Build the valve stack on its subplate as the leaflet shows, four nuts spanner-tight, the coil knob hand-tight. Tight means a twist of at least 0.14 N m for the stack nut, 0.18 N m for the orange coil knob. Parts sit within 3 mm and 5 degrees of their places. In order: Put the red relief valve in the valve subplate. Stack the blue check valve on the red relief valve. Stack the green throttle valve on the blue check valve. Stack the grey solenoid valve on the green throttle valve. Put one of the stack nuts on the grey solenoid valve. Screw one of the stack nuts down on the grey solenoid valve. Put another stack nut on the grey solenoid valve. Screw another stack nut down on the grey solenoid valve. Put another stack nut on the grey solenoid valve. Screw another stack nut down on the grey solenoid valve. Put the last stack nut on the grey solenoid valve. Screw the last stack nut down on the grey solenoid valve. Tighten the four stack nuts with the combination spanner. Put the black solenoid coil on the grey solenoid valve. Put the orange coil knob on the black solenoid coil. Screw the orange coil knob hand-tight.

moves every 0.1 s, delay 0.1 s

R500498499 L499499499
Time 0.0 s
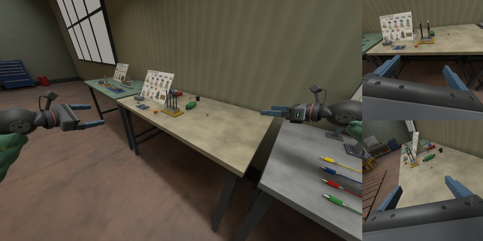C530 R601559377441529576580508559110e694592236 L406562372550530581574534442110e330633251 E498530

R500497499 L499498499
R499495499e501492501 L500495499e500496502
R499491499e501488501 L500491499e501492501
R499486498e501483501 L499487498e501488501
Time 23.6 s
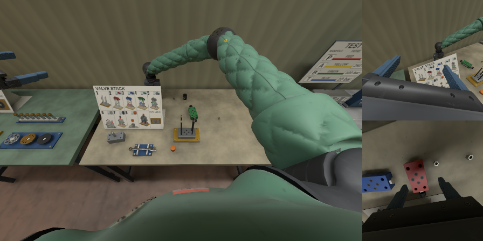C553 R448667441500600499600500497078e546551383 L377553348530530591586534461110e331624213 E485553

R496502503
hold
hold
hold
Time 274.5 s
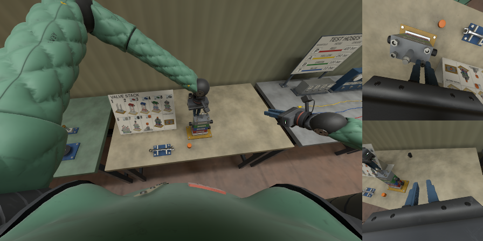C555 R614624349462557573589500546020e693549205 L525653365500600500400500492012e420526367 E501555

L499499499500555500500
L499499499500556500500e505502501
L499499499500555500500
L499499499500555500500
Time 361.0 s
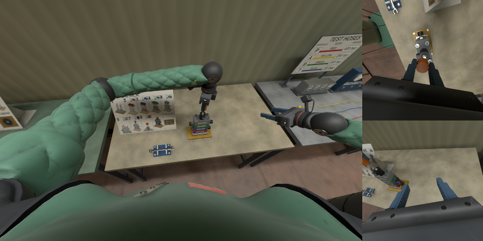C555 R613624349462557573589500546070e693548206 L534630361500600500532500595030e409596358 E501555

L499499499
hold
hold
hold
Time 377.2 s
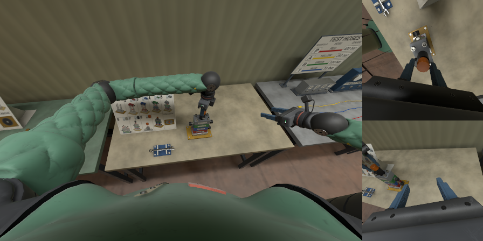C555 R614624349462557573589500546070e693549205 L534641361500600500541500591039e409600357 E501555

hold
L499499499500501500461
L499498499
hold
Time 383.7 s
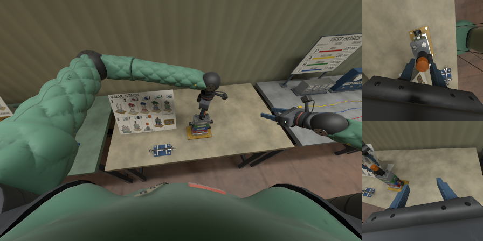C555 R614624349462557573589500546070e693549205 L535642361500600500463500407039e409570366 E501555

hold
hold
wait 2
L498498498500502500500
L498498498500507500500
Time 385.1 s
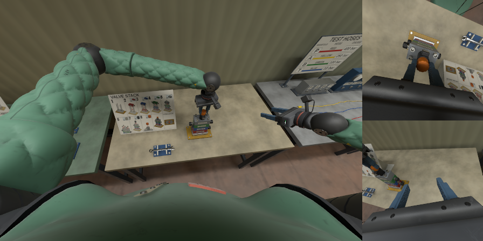C555 R614624349462557573589500546070e693549205 L535642361500600500400500499030e411561367 E501555

L499499499500555500500
L499498499500556500500
L499498498500546500500
L499498498500528500500
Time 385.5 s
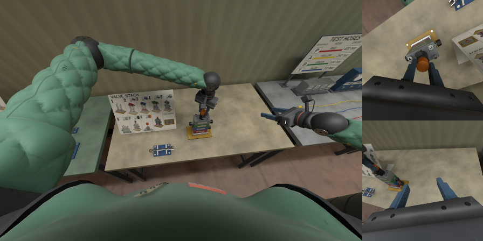C555 R614624349462557573589500546070e693549205 L535642362500600500429500570031e411558368 E501555

L499499499
hold
hold
L500499499500501500516
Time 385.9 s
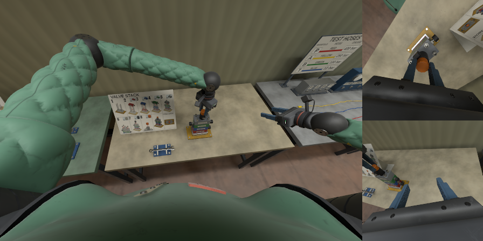C555 R614624349462557573589500546070e694549205 L534642361500600500439500579030e412557368 E501555

hold
hold
L499498499
hold
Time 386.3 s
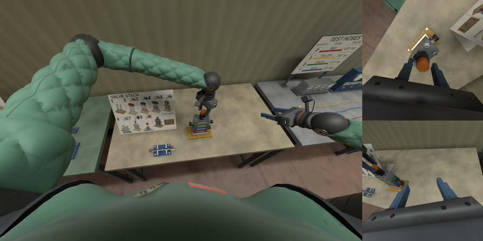C555 R614624349462557573589500546070e693549205 L535642361500600500440500580046e412557368 E501555

hold
hold
L499484499500500500534
L499468499
L496457499501497499500
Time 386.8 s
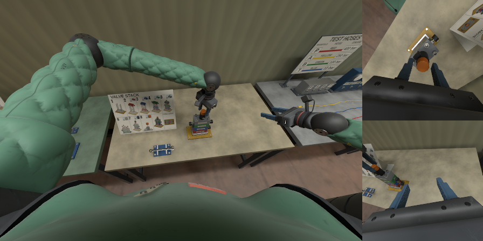C555 R614624349462557573589500546070e693549205 L534640361500600500440500580046e411556368 E501555

L491460497500490500500e493479498
L479473496500473500500e483485496
L467490495500457500500e472498493
L459498494500448500500e465505489
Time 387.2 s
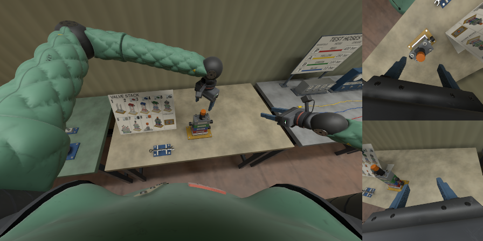C555 R613624349462557573589500546070e693549205 L531625361500600500426500567080e406547367 E501555

L458499494500446500500e465505489
L458500494500446500500e463506487
L456500493499446500500e460505484
L451501491498447499500e452507478
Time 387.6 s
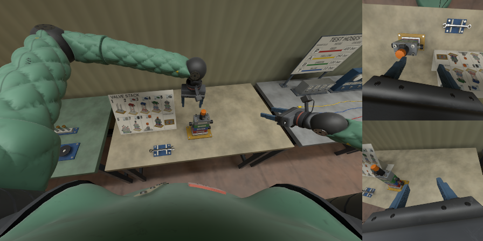C555 R614624349462557573589500546070e694549205 L512625359500600500401500487080e385549359 E501555

L444499490497448498500e446506471
L440500490497450498500
L438500490497452497500
L439500491497453496500
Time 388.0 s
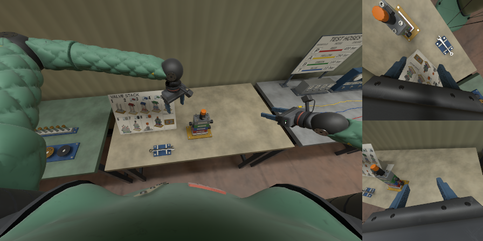C555 R614624349462557573589500546070e694549205 L491625356503600498431501428080e365550348 E501555

L438500492498453495500e439505445
L440501492499455494500
L442500492499458492500e444504433
L449500493500466488500e449500430
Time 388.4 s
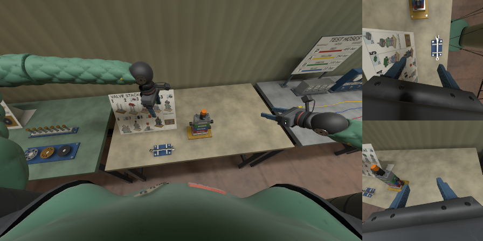C555 R614624349462557573589500546070e694549205 L467625353512599500491501400080e338553324 E501555

L457499495503475484500e454500426
L462499496505483480500e457505419
L467497497507489477500
L469497498509493475500
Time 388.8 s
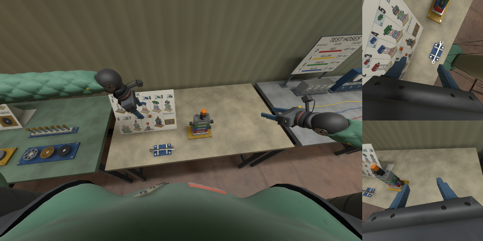C555 R615624349462557573589500546070e695549206 L448625351532594510531500405080e318554292 E501555

L471497497510495475500
L473496498510495476500
L474495498510496477500
L478496499509496481500
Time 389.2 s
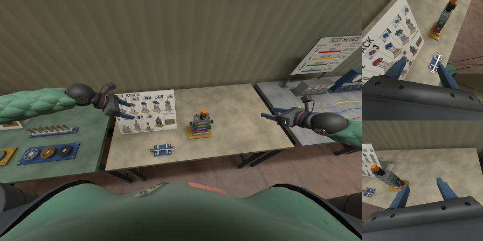C555 R615624350462557573589500546070e695549207 L436624351561575526540500408080e308554259 E501555

L484497499507497487500
L492498500504498493500
hold
hold
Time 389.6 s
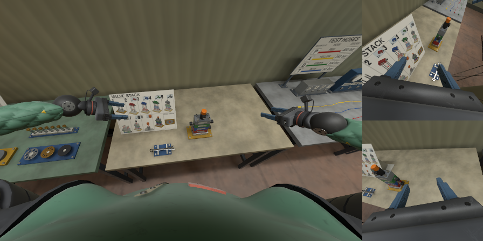C555 R615624350462557573589500546070e695549208 L429623351573558536544500410080e306552245 E501555

hold
L500498498
hold
hold
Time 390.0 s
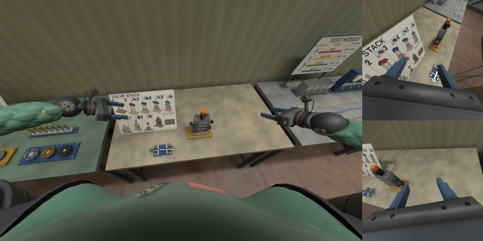C555 R615624350462557573589500546070e695549207 L429623351573558536544500410080e306552244 E501555

L501498498
hold
hold
hold
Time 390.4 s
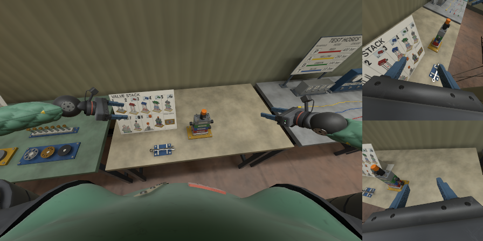C555 R615624350462557573589500546070e695549207 L429623351573558536544500410080e306552244 E501555

hold
hold
hold
hold
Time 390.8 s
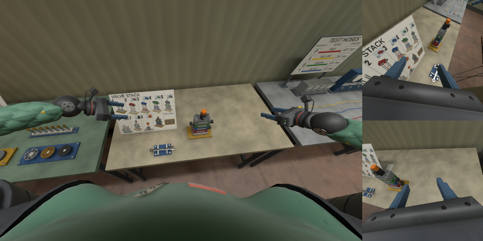C555 R615624350462557573589500546070e695549207 L429623350573558536544500410080e306552244 E501555

hold
hold
hold
